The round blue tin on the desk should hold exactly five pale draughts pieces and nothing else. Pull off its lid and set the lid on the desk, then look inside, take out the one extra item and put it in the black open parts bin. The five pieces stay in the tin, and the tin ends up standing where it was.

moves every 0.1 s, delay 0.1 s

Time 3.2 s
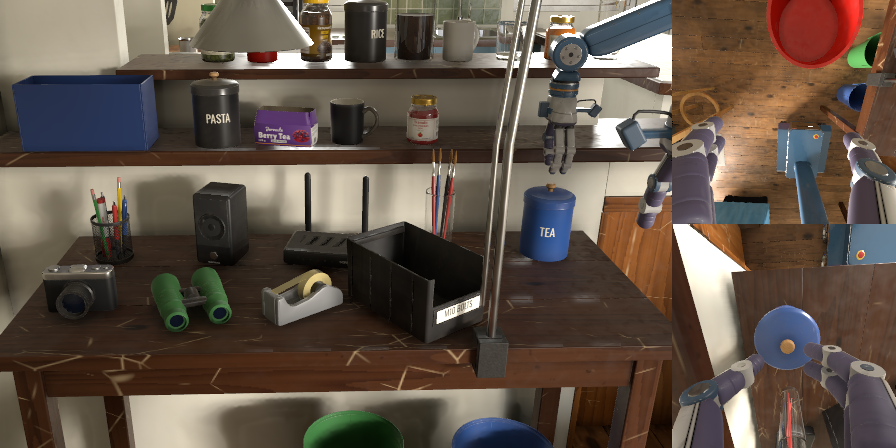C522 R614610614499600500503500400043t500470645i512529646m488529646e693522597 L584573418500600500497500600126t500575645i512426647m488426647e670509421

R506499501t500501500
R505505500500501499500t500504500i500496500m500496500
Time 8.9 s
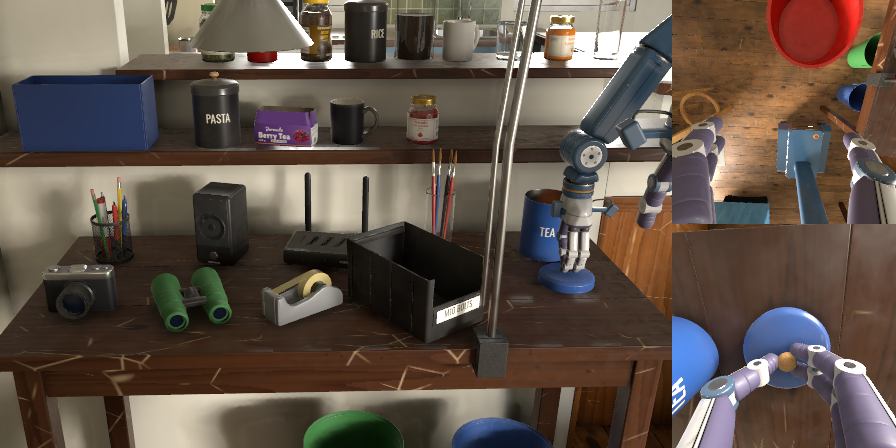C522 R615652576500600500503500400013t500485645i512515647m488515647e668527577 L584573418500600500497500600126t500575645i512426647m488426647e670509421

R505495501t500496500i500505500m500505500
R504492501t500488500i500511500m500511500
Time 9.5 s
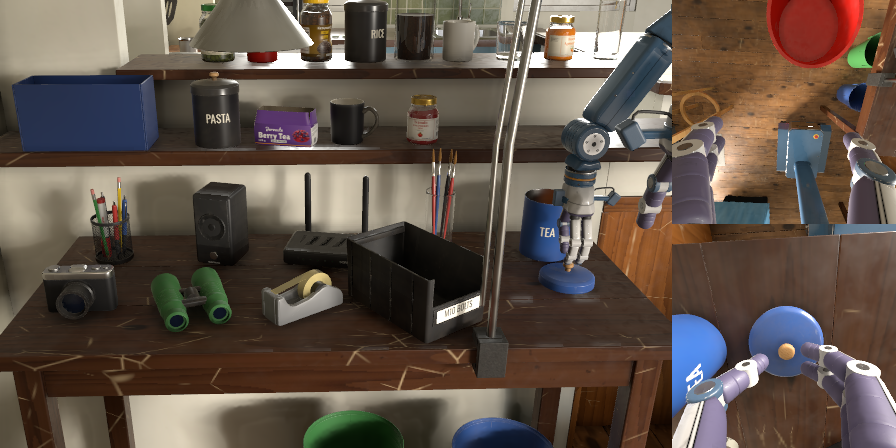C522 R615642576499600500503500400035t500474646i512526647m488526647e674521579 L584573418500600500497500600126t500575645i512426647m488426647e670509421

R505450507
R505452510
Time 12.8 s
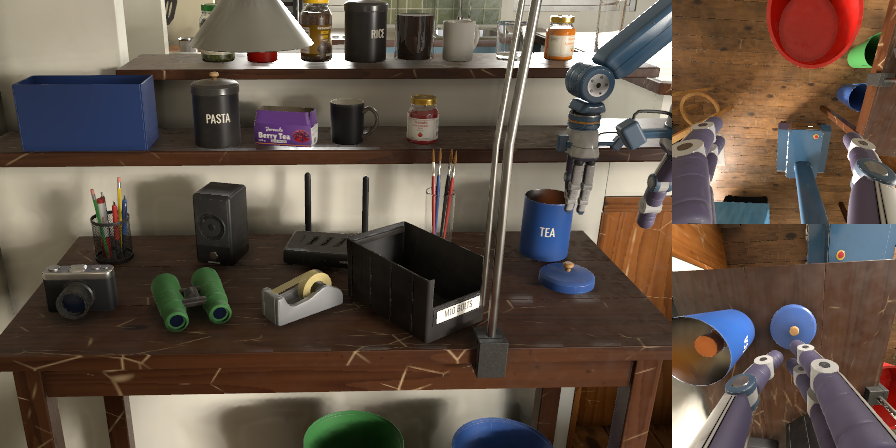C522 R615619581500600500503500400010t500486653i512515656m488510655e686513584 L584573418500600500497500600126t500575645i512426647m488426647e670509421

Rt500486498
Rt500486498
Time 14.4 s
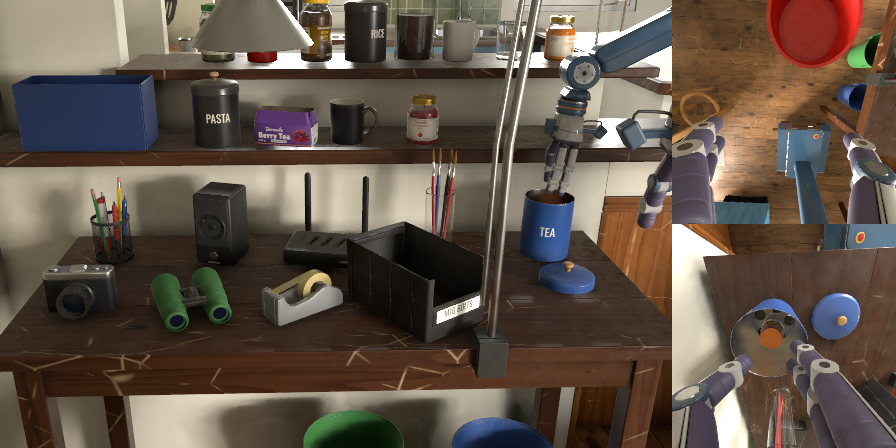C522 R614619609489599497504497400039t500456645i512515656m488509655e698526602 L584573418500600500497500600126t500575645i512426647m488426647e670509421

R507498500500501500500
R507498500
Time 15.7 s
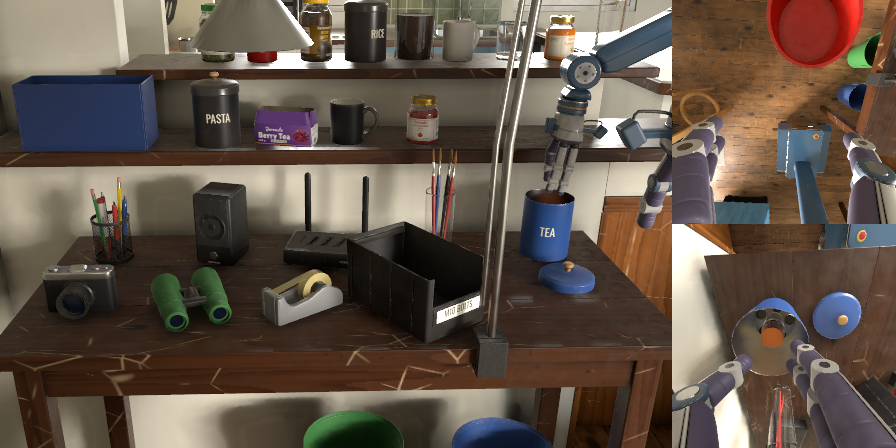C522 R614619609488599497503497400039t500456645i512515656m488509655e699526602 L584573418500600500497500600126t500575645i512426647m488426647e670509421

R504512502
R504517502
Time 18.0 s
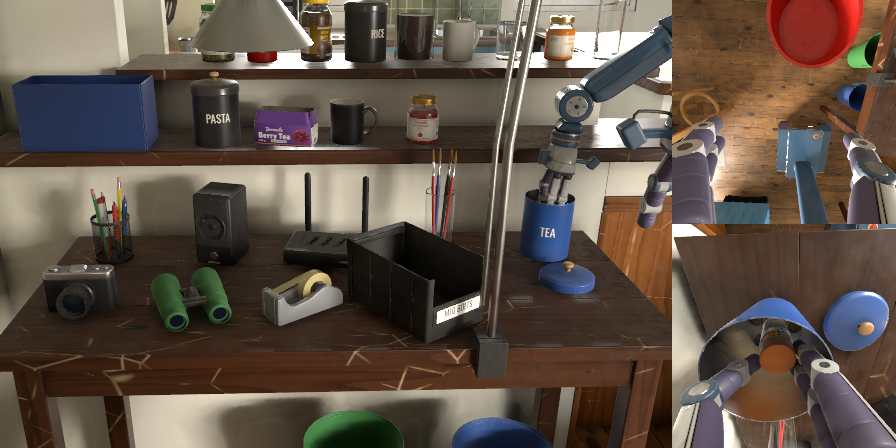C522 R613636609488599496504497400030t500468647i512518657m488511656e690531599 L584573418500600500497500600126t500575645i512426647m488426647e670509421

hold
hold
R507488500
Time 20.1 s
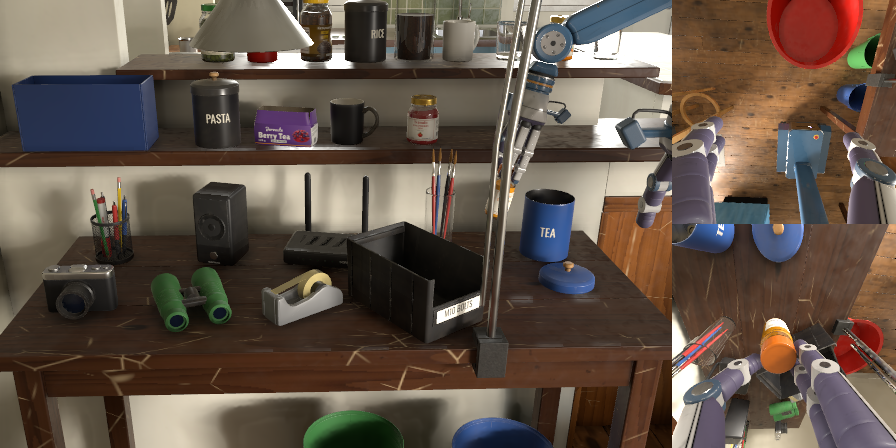C522 R575599566473596491521496402030t500469647i512519657m488511656e670512562 L584573418500600500497500600126t500575645i512426647m488426647e670509421

R467502459499496505500
R469502460498496505500
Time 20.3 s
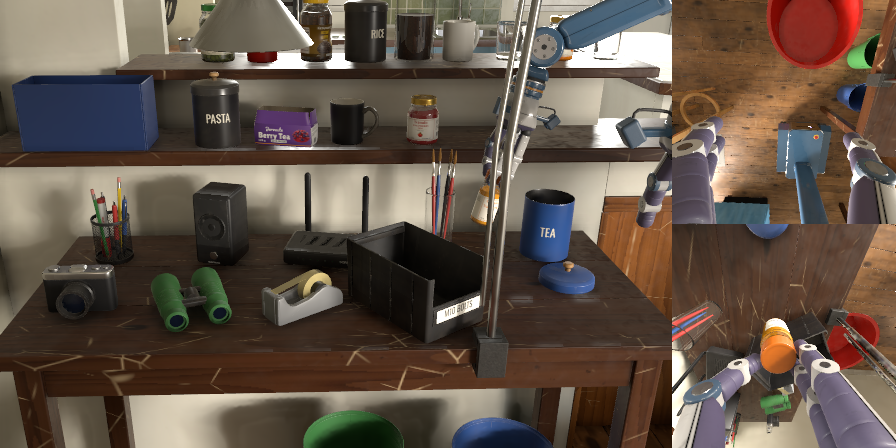C522 R567599558471595490524497403030t500469647i512519657m488511656e665515555 L584573418500600500497500600126t500575645i512426647m488426647e670509421

R469502461498495506500
R475503466499496505500
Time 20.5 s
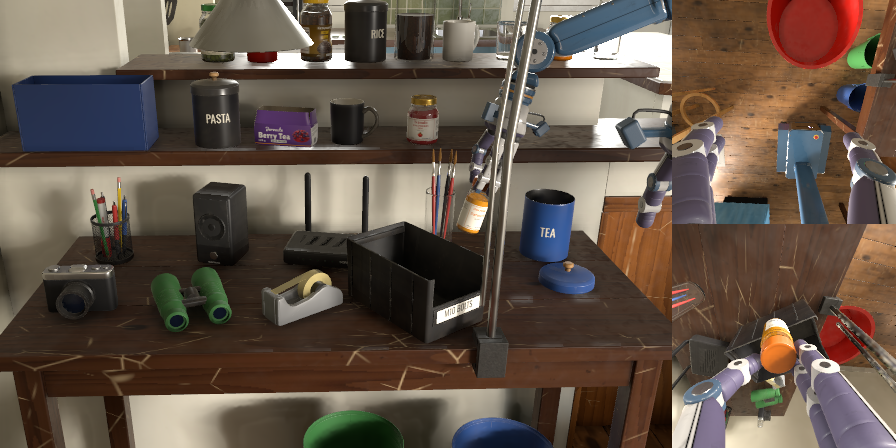C522 R559600549468594487527496404030t500469647i512519657m488511656e660520549 L584573418500600500497500600126t500575645i512426647m488426647e670509421

R482506469499497503500
R488507475499497502500
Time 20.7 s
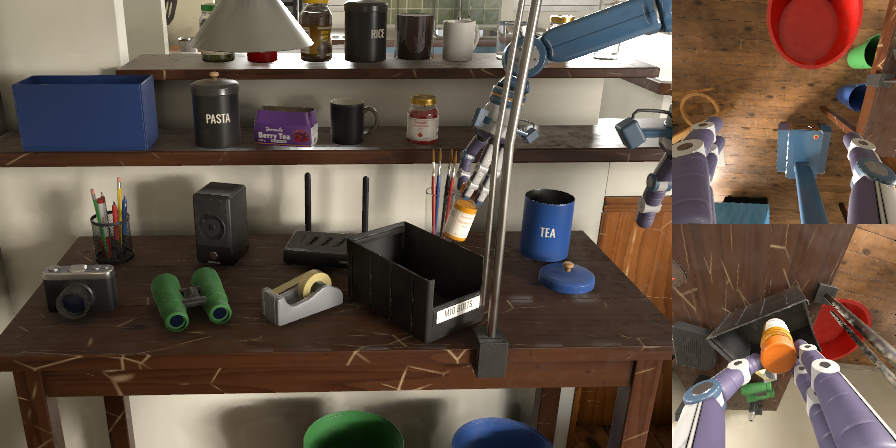C522 R555601544467593487529497404030t500469647i512519657m488511656e658522547 L584573418500600500497500600126t500575645i512426647m488426647e670509421

R493506481
R500504489499499501500
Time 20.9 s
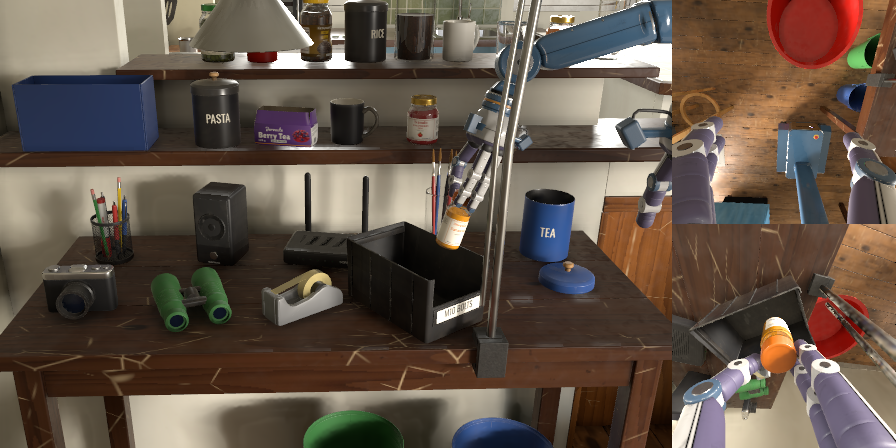C522 R550602538465593485531497405030t500469647i512519657m488511656e654529542 L584573418500600500497500600126t500575645i512426647m488426647e670509421

hold
hold
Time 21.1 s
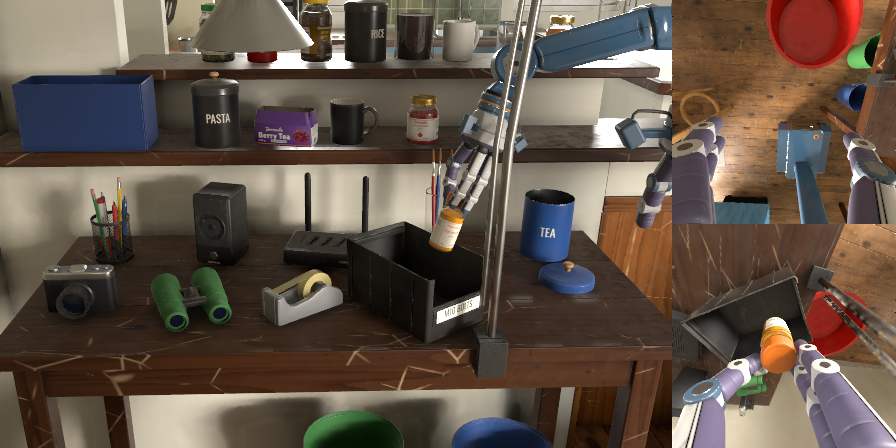C522 R549601537464592485532496405030t500469647i512519657m488511656e654530542 L584573418500600500497500600126t500575645i512426647m488426647e670509421

hold
hold
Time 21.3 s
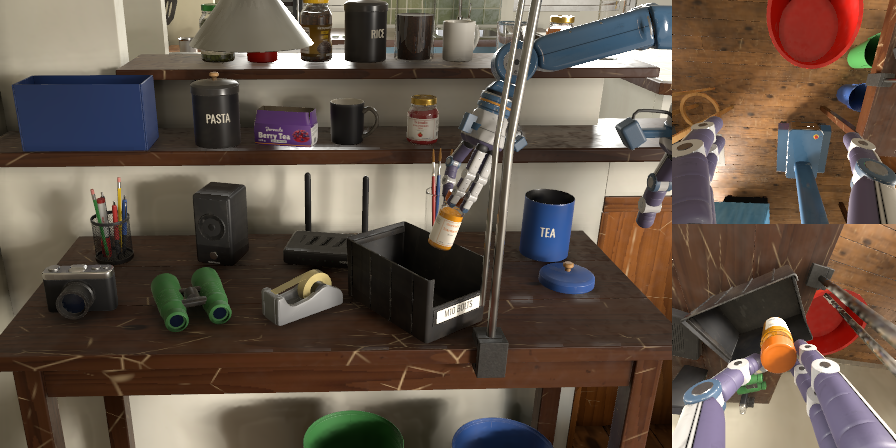C522 R549601537464592484532497405030t500469647i512519657m488511656e654530542 L584573418500600500497500600126t500575645i512426647m488426647e670509421

hold
R513508500
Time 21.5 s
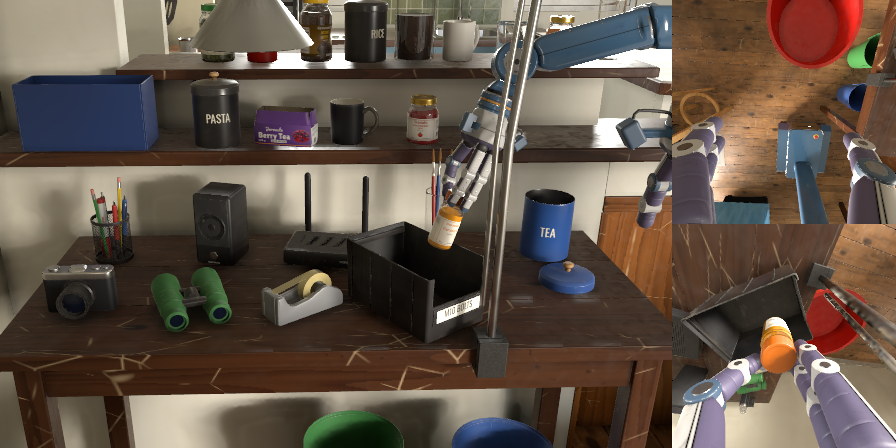C522 R548601537464592484532497405030t500469647i512519657m488511656e654530542 L584573418500600500497500600126t500575645i512426647m488426647e670509421

hold
R514515499
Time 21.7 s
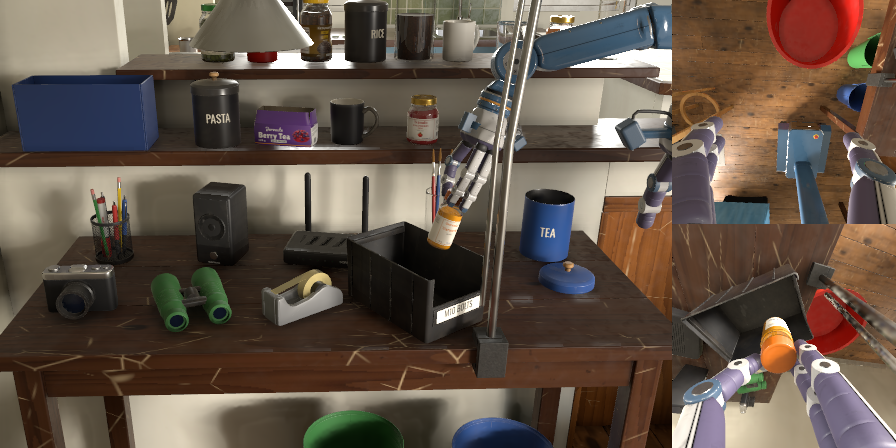C522 R548601537464592484532497405030t500469647i512519657m488511656e654530542 L584573418500600500497500600126t500575645i512426647m488426647e670509421

R513527499
R513538499
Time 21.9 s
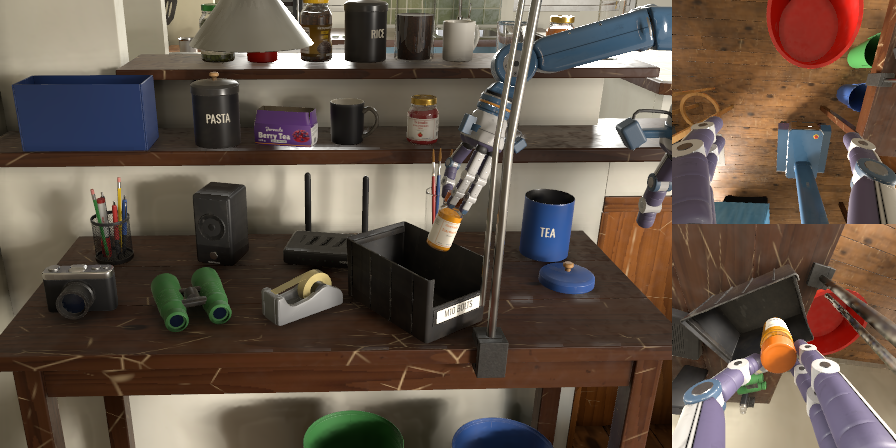C522 R548604537464592484532497405030t500469647i512519657m488511656e653532542 L584573418500600500497500600126t500575645i512426647m488426647e670509421

R513543500
R513542500
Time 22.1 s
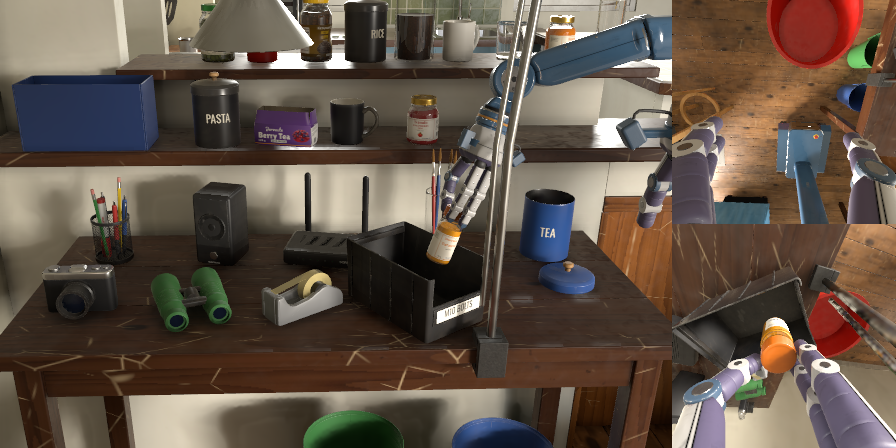C522 R548612537464592485532496405030t500469647i512519657m488511656e652535542 L584573418500600500497500600126t500575645i512426647m488426647e670509421

R513538499
R514535499
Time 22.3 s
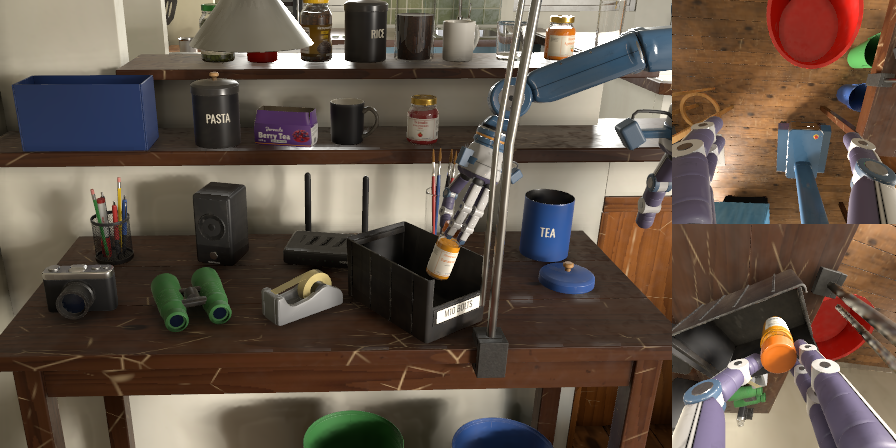C522 R548619537464592484532496405030t500469647i512519657m488511656e651538542 L584573418500600500497500600126t500575645i512426647m488426647e670509421

R514533499
R514531499
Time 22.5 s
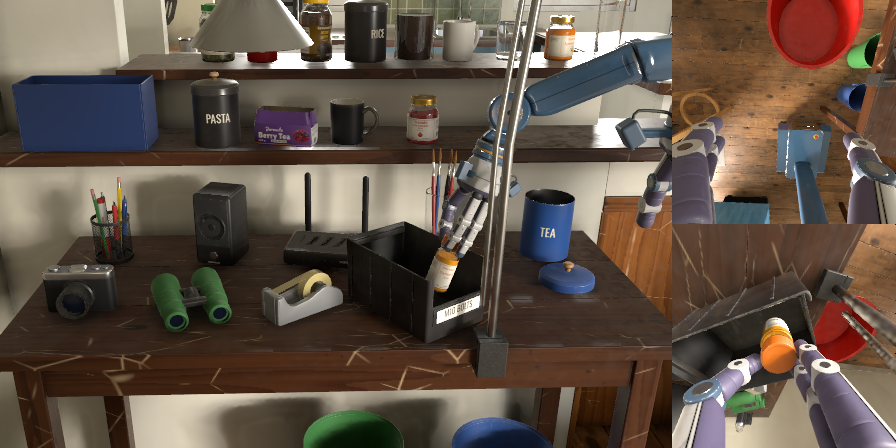C522 R548625537464592485532497405030t500469647i512519657m488511656e650542542 L584573418500600500497500600126t500575645i512426647m488426647e670509421

R514528499
R515524499
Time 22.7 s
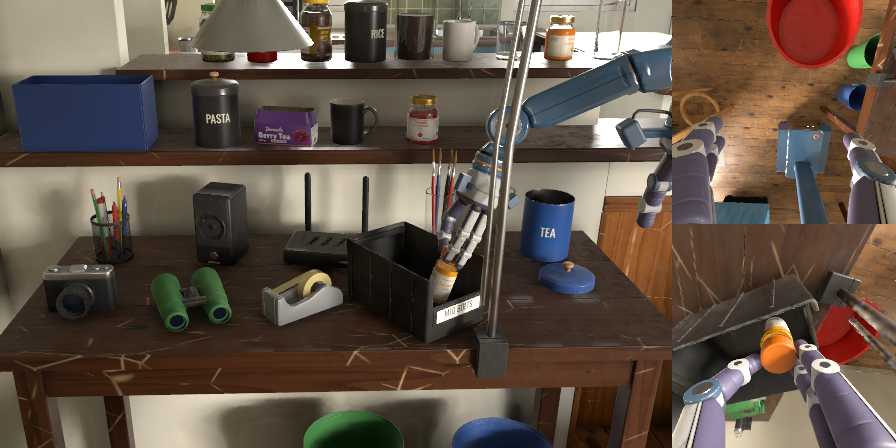C522 R548629537464592485532497405030t500469647i512519657m488511656e649545542 L584573418500600500497500600126t500575645i512426647m488426647e670509421

R515521499
R516518499
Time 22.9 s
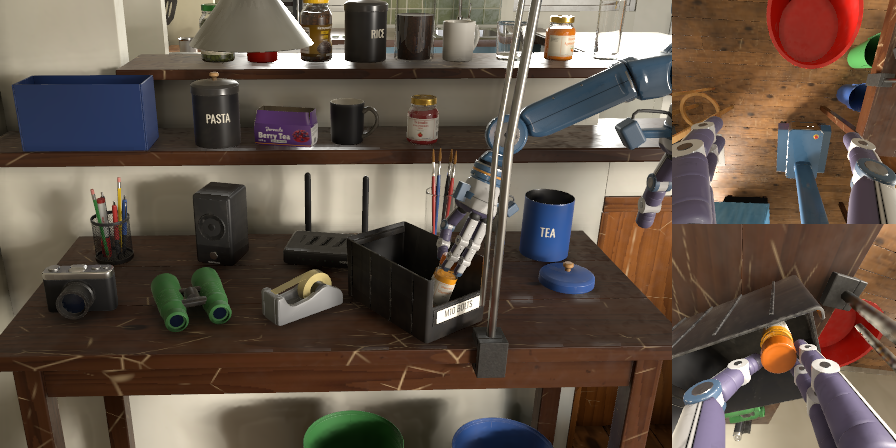C522 R548633537464592484532497405030t500469647i512519657m488511656e649548541 L584573418500600500497500600126t500575645i512426647m488426647e670509421

R516515499
R514513499499502498500
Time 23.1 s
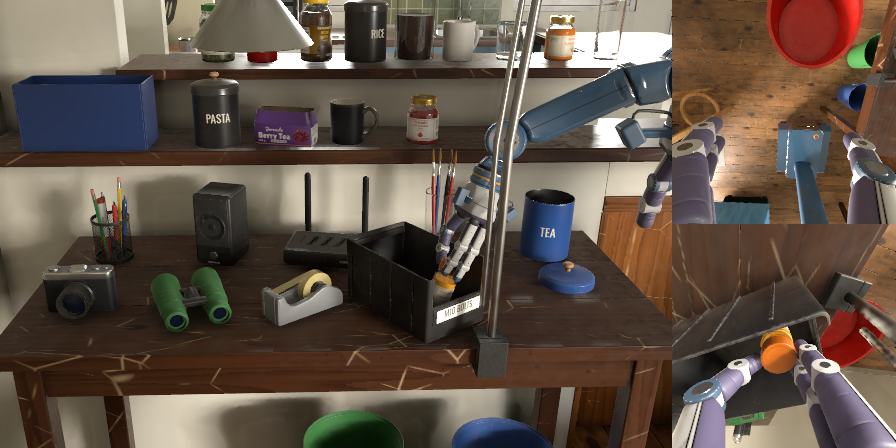C522 R548635537464592485532497405030t500469647i512519657m488511656e649549541 L584573418500600500497500600126t500575645i512426647m488426647e670509421

R510510499498507499500
R508507499496511501500
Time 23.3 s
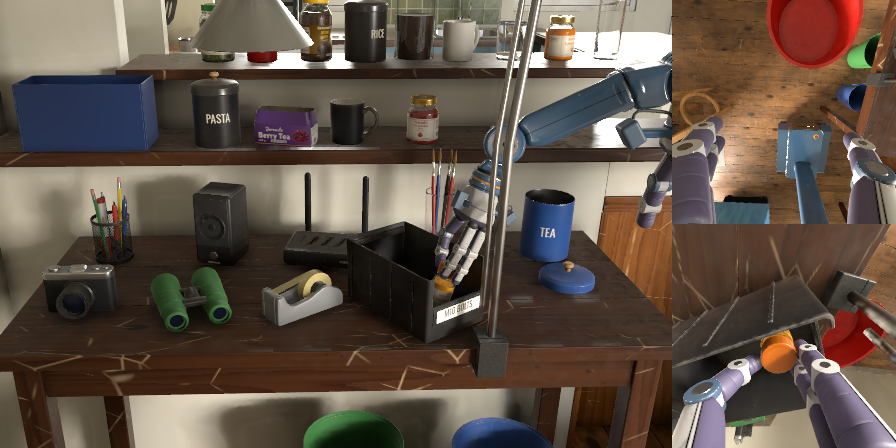C522 R546635537462591485528496404030t500469647i512519657m488511656e648551541 L584573418500600500497500600126t500575645i512426647m488426647e670509421

R507507498495514502500
R508507499496512501500
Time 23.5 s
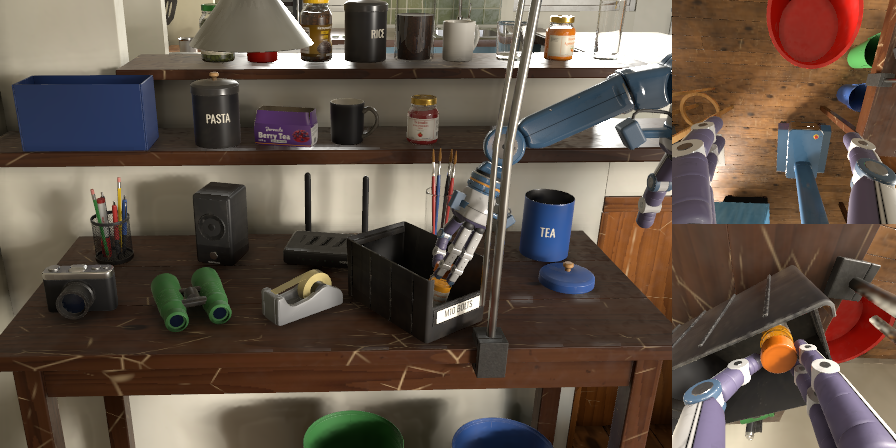C522 R544635537458590486518493402030t500469647i512519657m488511656e648551541 L584573418500600500497500600126t500575645i512426647m488426647e670509421

R510507499497508500500
R513507499498505499500
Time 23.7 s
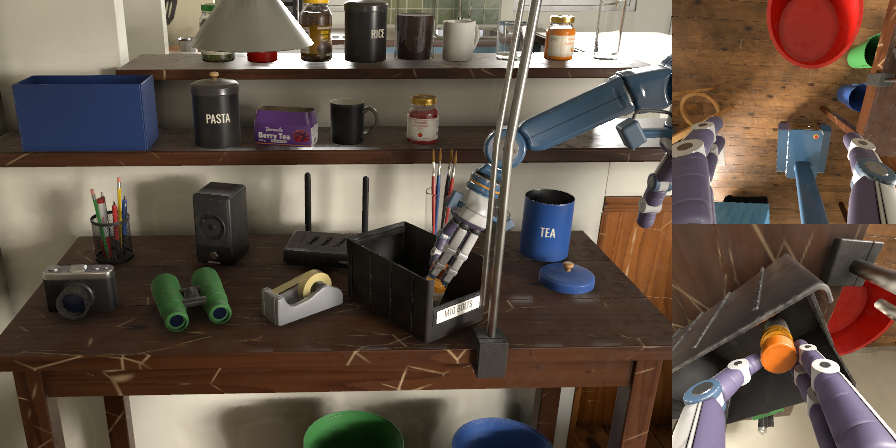C522 R543635537456589487512491401030t500469647i512519657m488511656e648552541 L584573418500600500497500600126t500575645i512426647m488426647e670509421

hold
R517506499500500498500
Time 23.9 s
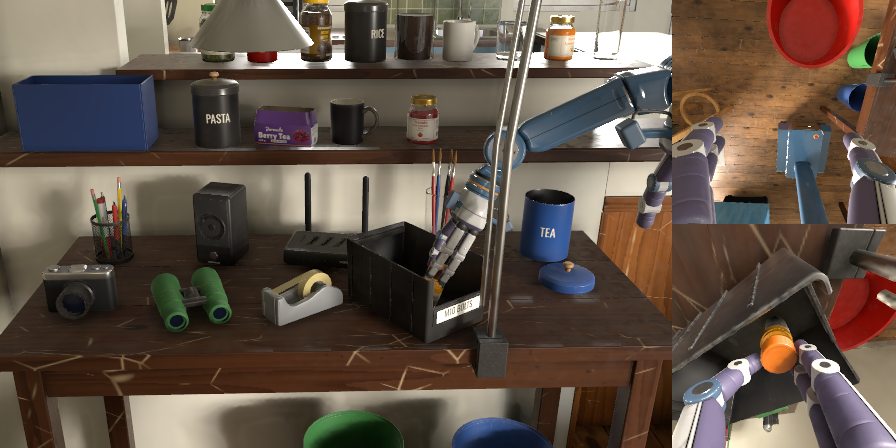C522 R542635537455588487510490401030t500469647i512519657m488511656e648552541 L584573418500600500497500600126t500575645i512426647m488426647e670509421

hold
hold
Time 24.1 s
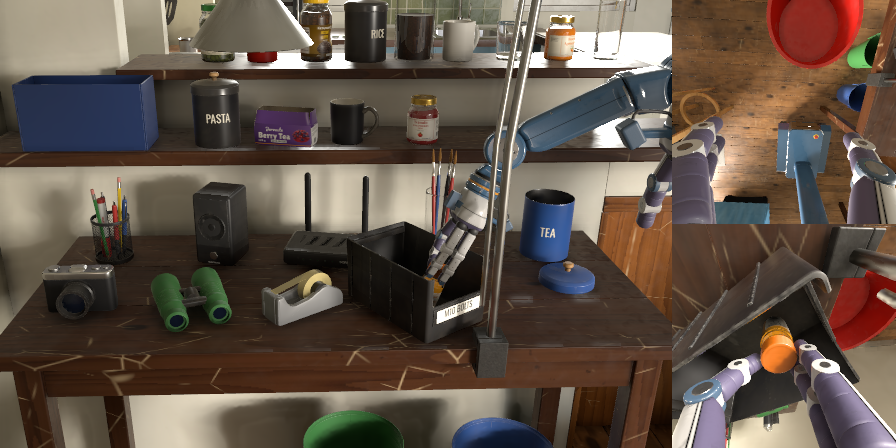C522 R542635537454588487510491401030t500469647i512519657m488511656e648551541 L584573418500600500497500600126t500575645i512426647m488426647e670509421

hold
R518508499
R519509499
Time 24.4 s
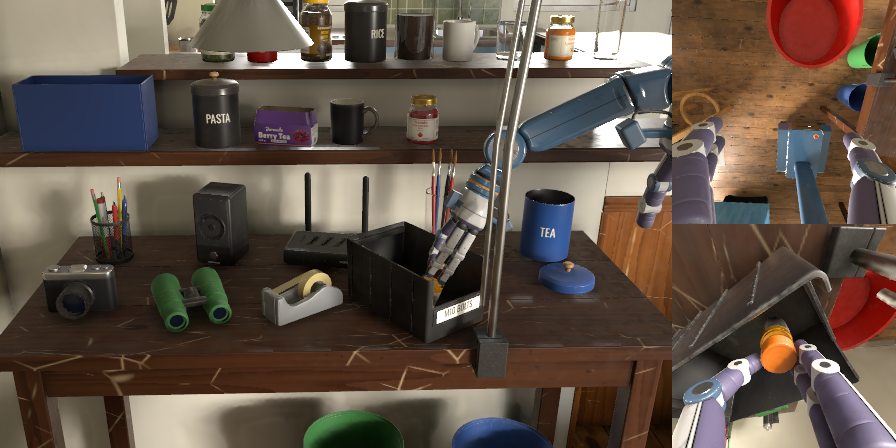C522 R542635537455588487510491401030t500469647i512519657m488511656e648551541 L584573418500600500497500600126t500575645i512426647m488426647e670509421

hold
hold
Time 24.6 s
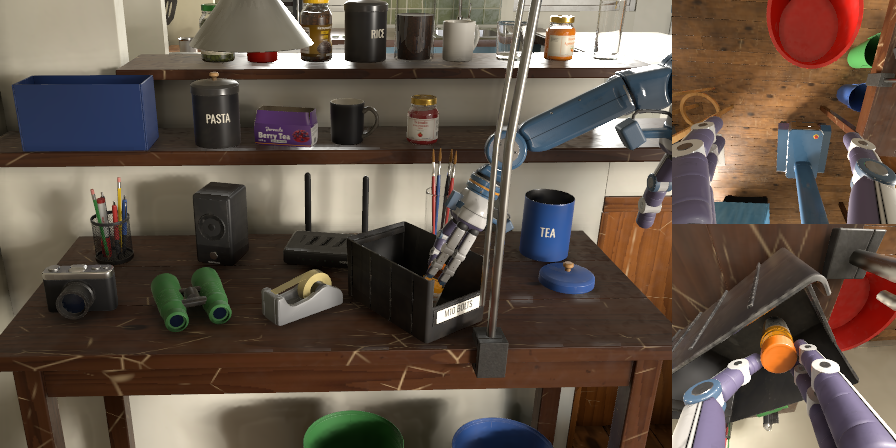C522 R543635537454588487510491401030t500469647i512519657m488511656e648551541 L584573418500600500497500600126t500575645i512426647m488426647e670509421

hold
Rt500493498i500505500m500506500
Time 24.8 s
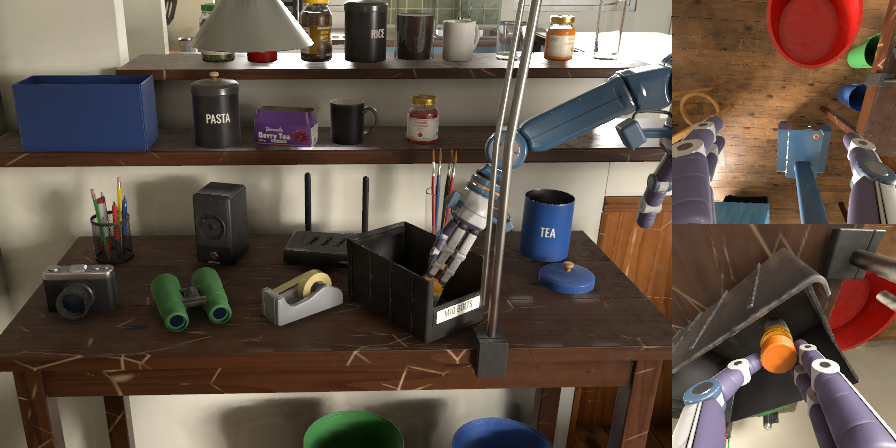C522 R543635537454588487510491401030t500469647i512519657m488511656e648551541 L584573418500600500497500600126t500575645i512426647m488426647e670509421

hold
Ri500505500
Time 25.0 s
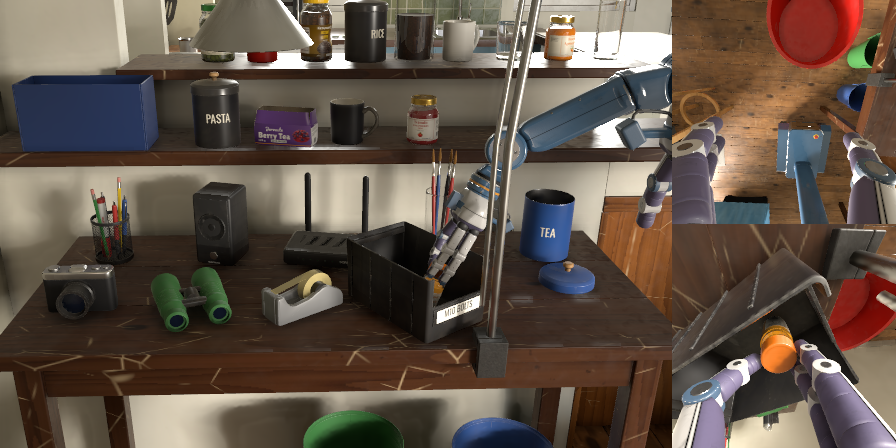C522 R543635537454588487510491401036t500465645i512521657m488514656e648551541 L584573418500600500497500600126t500575645i512426647m488426647e670509421

R518510499i500505500m500505500
Ri500505500m500505500
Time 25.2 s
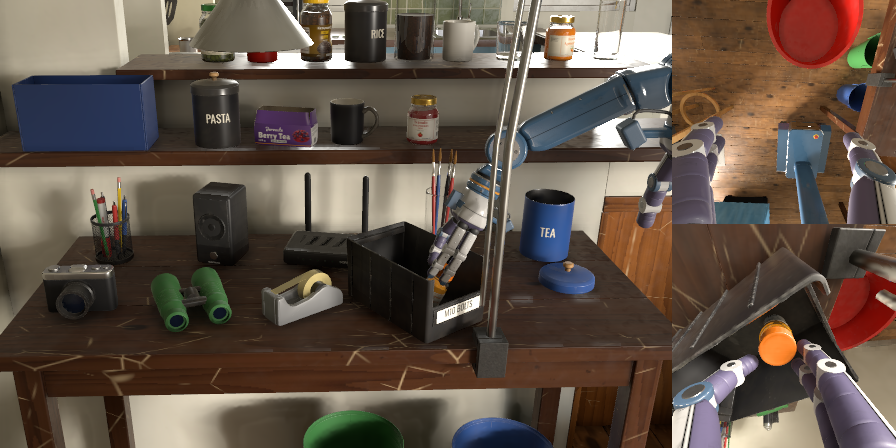C522 R543635537454588487510491401041t500462645i512524657m488517656e648551541 L584573418500600500497500600126t500575645i512426647m488426647e670509421

Ri500505500m500505500
Ri500505499m500505500
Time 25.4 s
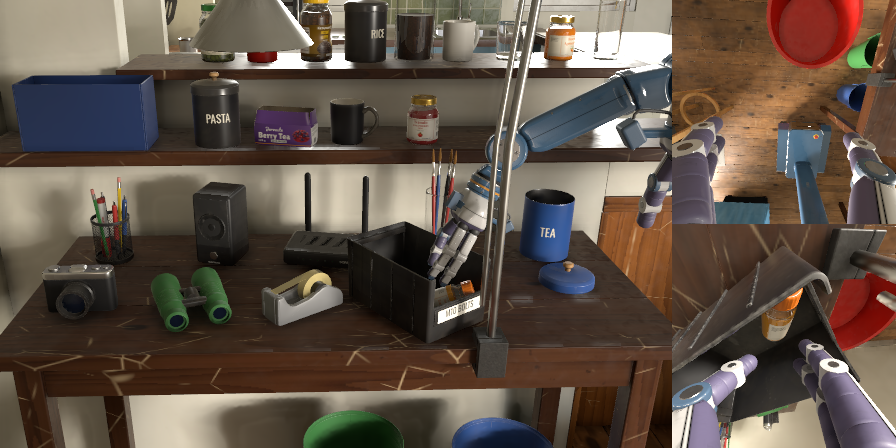C522 R543635537454588487510491401045t500462645i512527657m488519656e648551541 L584573418500600500497500600126t500575645i512426647m488426647e670509421

Ri500505499m500505500
Ri500505499m500505499
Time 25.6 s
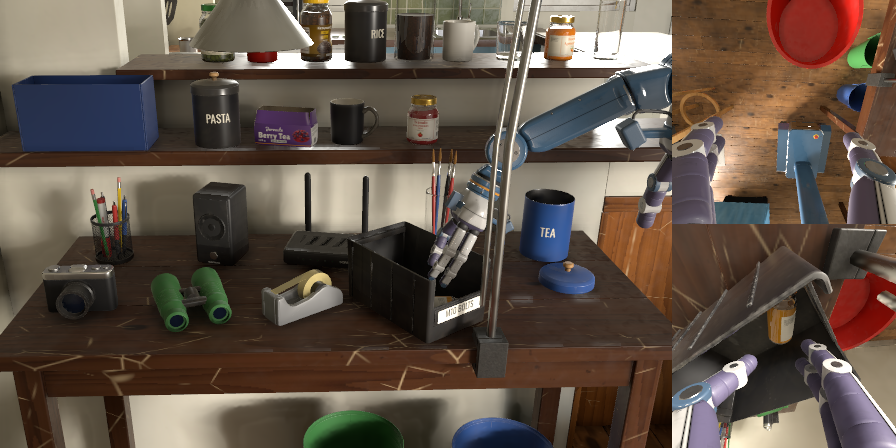C522 R543635537454588487510491401046t500462645i512529657m488521656e648551541 L584573418500600500497500600126t500575645i512426647m488426647e670509421

Ri500505499m500505499
Ri500505499m500505499
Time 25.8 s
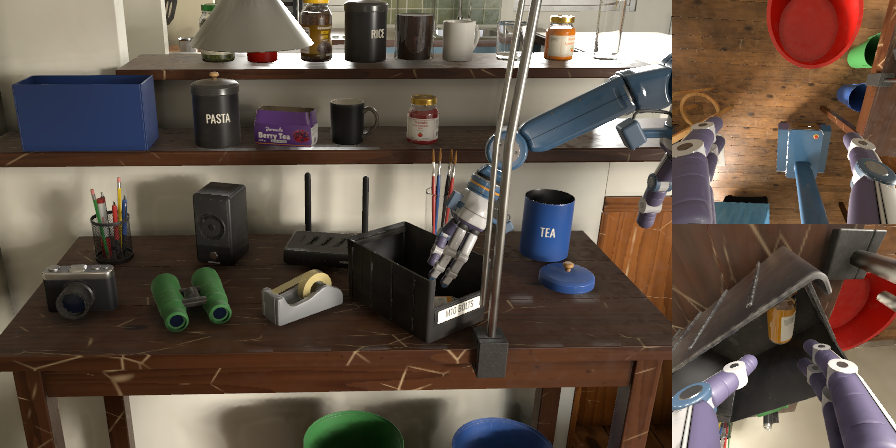C522 R543635537454588487510491401049t500462645i512532656m488524655e648551541 L584573418500600500497500600126t500575645i512426647m488426647e670509421

Ri500505499m500505499
Ri500505499m500505499
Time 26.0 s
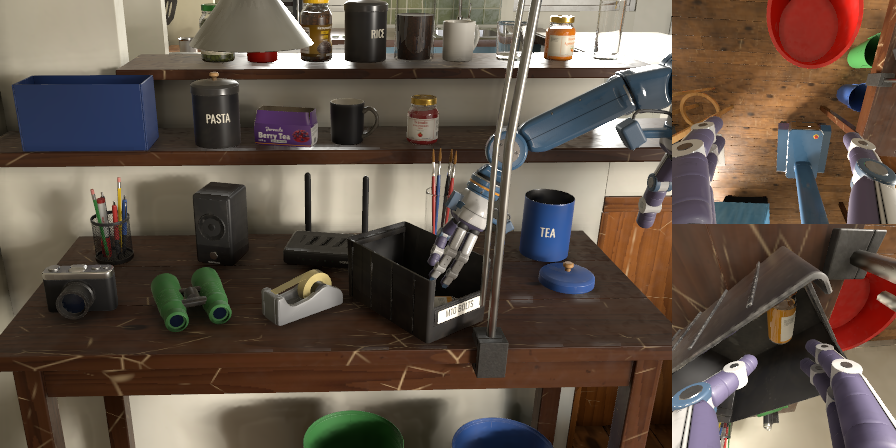C522 R543635537454588487510491401052t500462645i512535655m488527655e648551541 L584573418500600500497500600126t500575645i512426647m488426647e670509421

Ri500505499m500505499
Ri500505499m500505499
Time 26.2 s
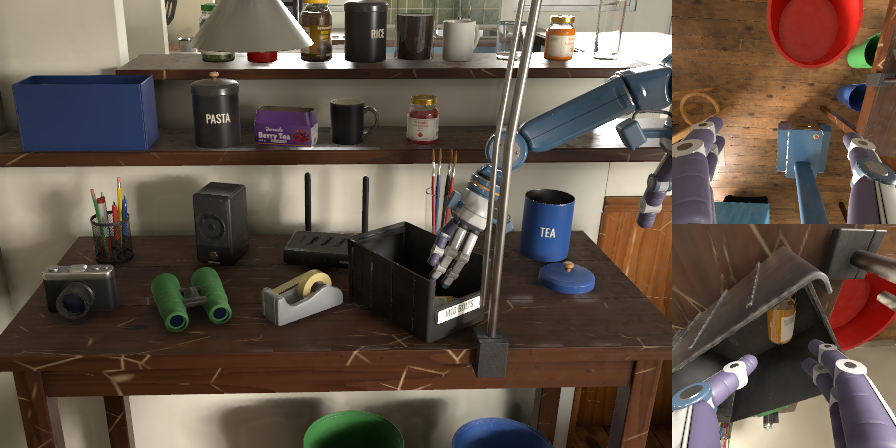C522 R543635537454588487510491401055t500462645i512537655m488530654e648551541 L584573418500600500497500600126t500575645i512426647m488426647e670509421

Ri500505498m500505499
R517508499m500505499
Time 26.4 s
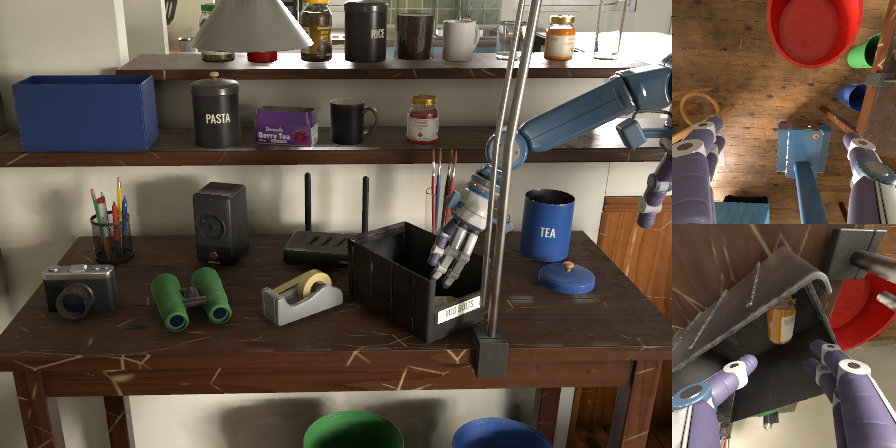C522 R543635537454588487510491401058t500462645i512540654m488533653e648551541 L584573418500600500497500600126t500575645i512426647m488426647e670509421

Ri500501499m500504498
Ri500498499m500502499
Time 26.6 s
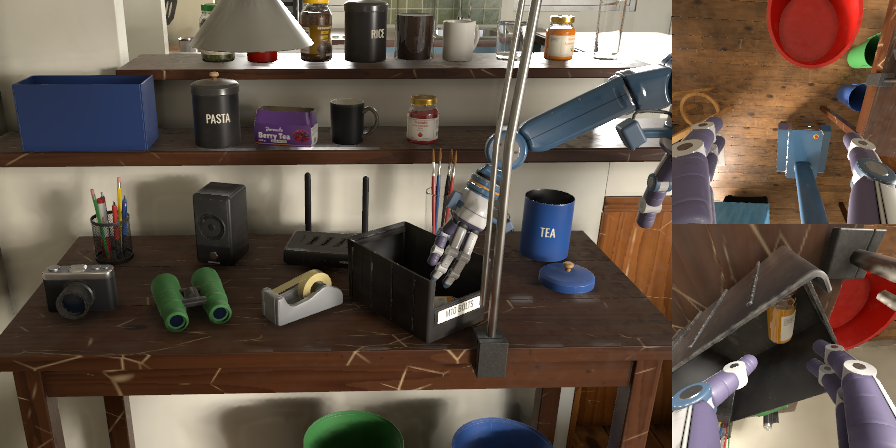C522 R543635537454588487510491401060t500462645i512541653m488535653e648551541 L584573418500600500497500600126t500575645i512426647m488426647e670509421

Ri500496499m500500499
R518505499i500493498m500494497
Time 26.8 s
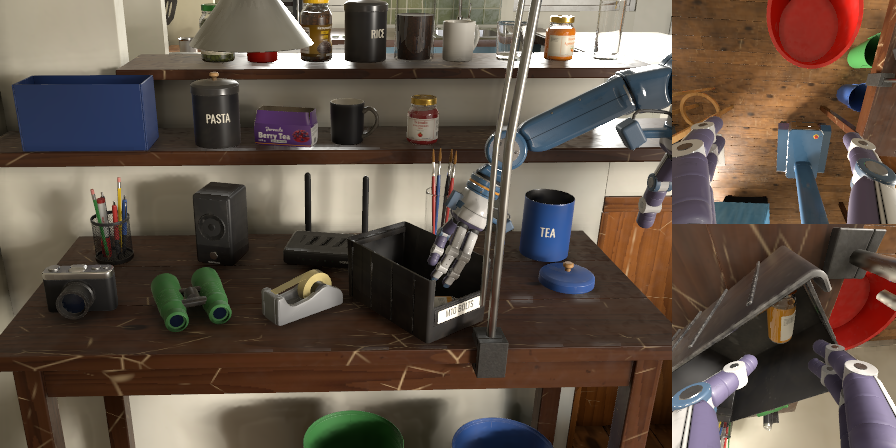C522 R543635537454588487510491401059t500462645i512539653m488536652e648551541 L584573418500600500497500600126t500575645i512426647m488426647e670509421

R518495499i500493498
R518483499i500493497m500494497
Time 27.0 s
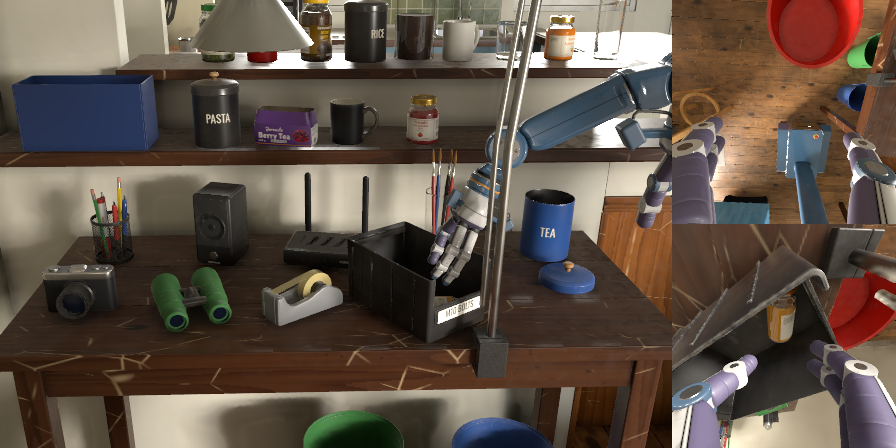C522 R543634537454588487510491401055t500462645i512536652m488532651e648550541 L584573418500600500497500600126t500575645i512426647m488426647e670509421

R519473500500500497500i500493497m500494497
R522466504500500498500i500493497
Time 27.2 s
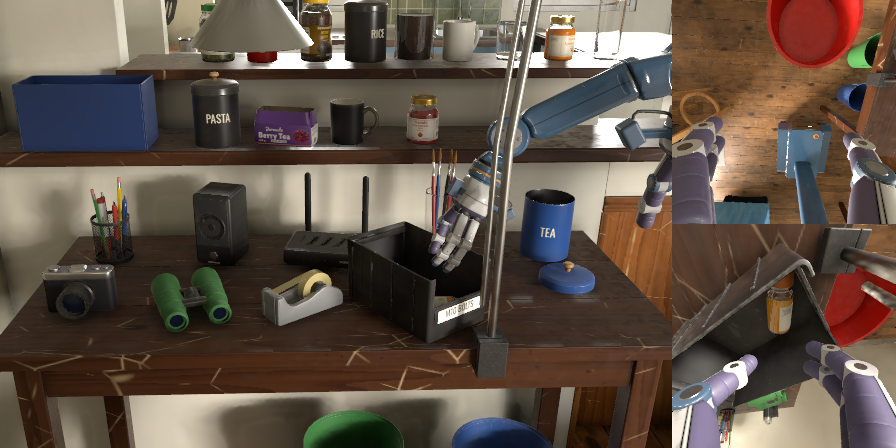C522 R543625537454588487510491401050t500462645i512530650m488528648e650542541 L584573418500600500497500600126t500575645i512426647m488426647e670509421

R527463511500500499500i500494497
R533470516500500499500
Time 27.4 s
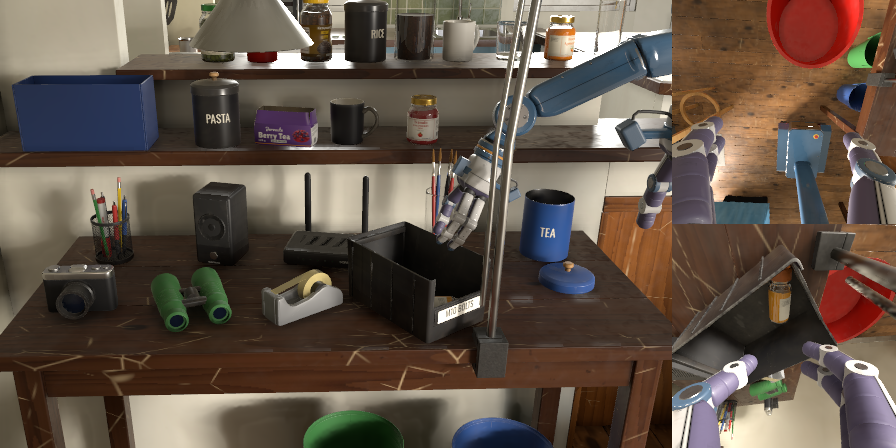C522 R545618538453587487510491401048t500462645i512527648m488526647e651537541 L584573418500600500497500600126t500575645i512426647m488426647e670509421

R535477519
R532480519
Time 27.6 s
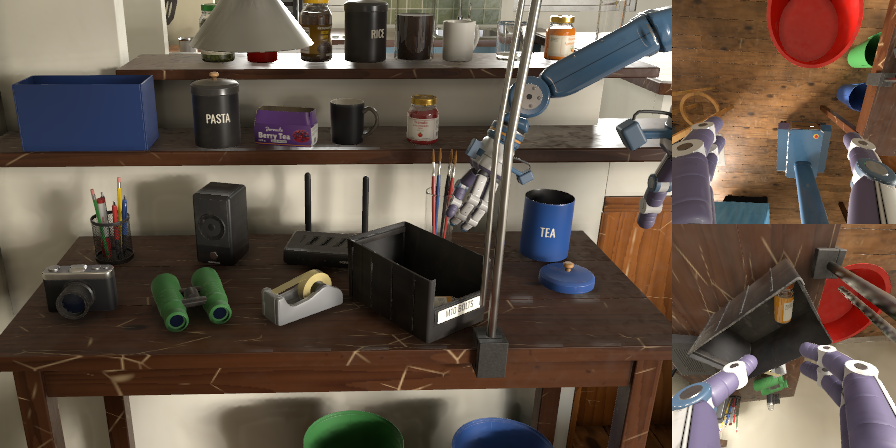C522 R554611543453588487510491401046t500462645i512525647m488525647e658522546 L584573418500600500497500600126t500575645i512426647m488426647e670509421

R525481517
R518487512
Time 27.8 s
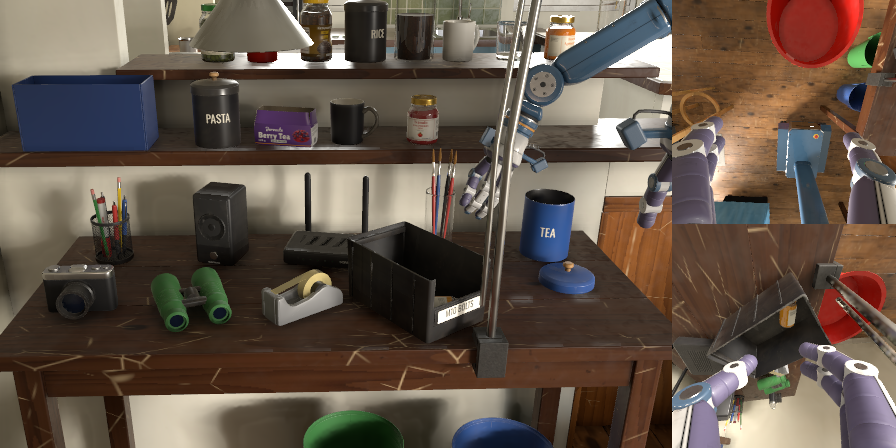C522 R559607546453588487510491401046t500462645i512524647m488525647e663516550 L584573418500600500497500600126t500575645i512426647m488426647e670509421

R509493506
hold
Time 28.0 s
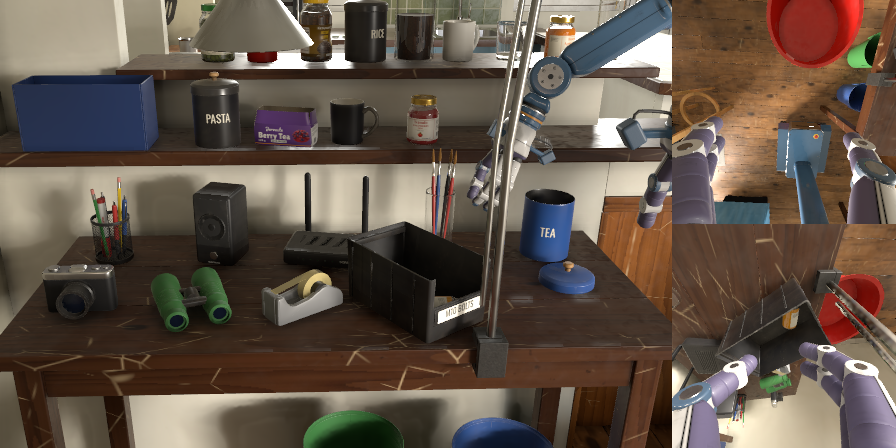C522 R561605548454588487510491401046t500462645i512524647m488525647e664514551 L584573418500600500497500600126t500575645i512426647m488426647e670509421

hold
hold
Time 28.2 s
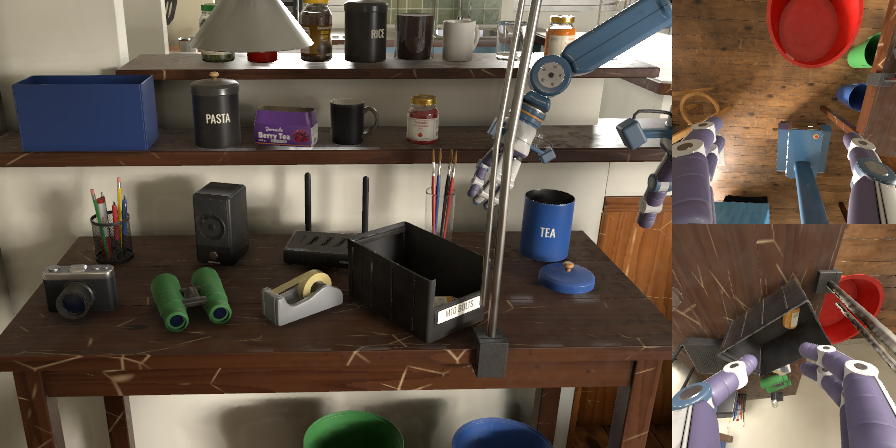C522 R561606548454588487510491401046t500462645i512524647m488525647e664515551 L584573418500600500497500600126t500575645i512426647m488426647e670509421

hold
hold
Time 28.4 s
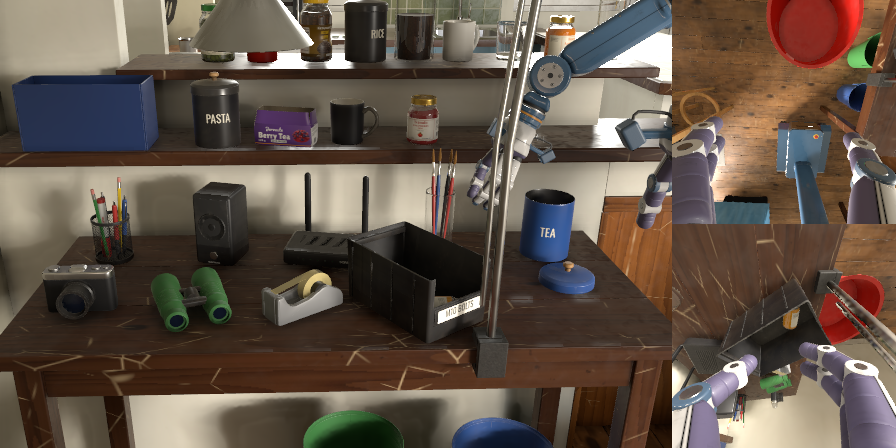C522 R561606548454588487510491401046t500462645i512524647m488525647e664515551 L584573418500600500497500600126t500575645i512426647m488426647e670509421

hold
hold
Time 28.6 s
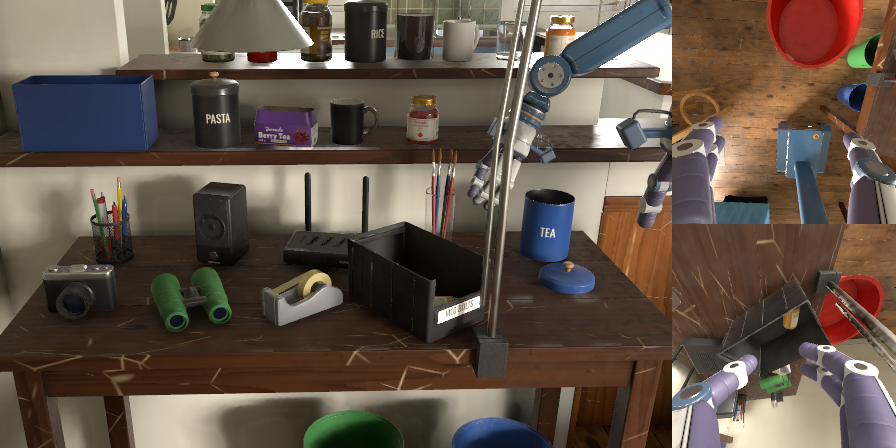C522 R561606548454588487510491401046t500462645i512524647m488525647e664515551 L584573418500600500497500600126t500575645i512426647m488426647e670509421

hold
hold
